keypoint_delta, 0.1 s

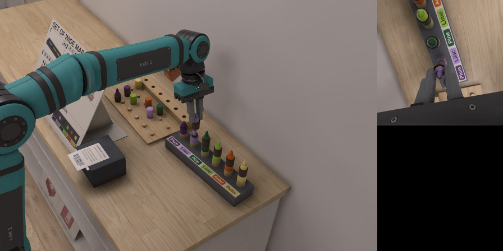R 61 812 989, 11 98 -17, -83 0 -56, 17. Base. Camera 971, 3 65 76, 100 -5 0

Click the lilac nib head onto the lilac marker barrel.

R500510501484500490512500509 B500500500
